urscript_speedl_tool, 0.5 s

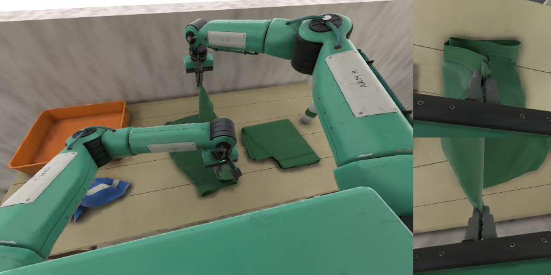R -32 416 637, -1 100 8, -98 0 -20, 3. L 46 541 268, 1 100 0, -97 1 -24, 5. Base. Head -12 52. Camera 657, 0 79 61, 100 0 0

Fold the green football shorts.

speedl(in_tool([0.000, -0.006, 0.001, -0.01, 0.00, 0.00]), a=5) # right
rq_move(255) # right
speedl(in_tool([0.000, -0.005, 0.001, -0.01, 0.00, 0.00]), a=5) # left
rq_move(246) # left
set_base([0.000, 0.049, 0.000])
set_head([0.00, 0.00])
